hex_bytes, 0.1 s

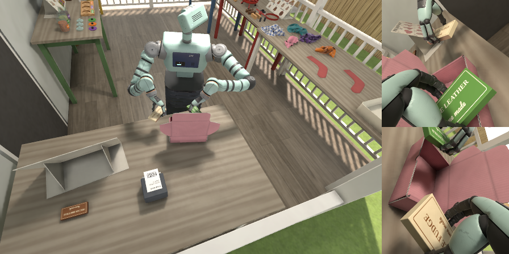R -140 888 784, -15 95 -27, 87 0 -48, 51, tips 13 6 105, 18 70 105, 3 70 105. L 93 892 823, 2 100 -3, 85 0 52, 51, tips 13 -7 104, 18 -70 105, 3 -70 105. Base. Camera 1839, 6 79 61, 100 -7 0

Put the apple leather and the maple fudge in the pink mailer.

8008008008008008008CB8008008008008008008008008008008008008008008008D480080080080080080080080080086C73180C
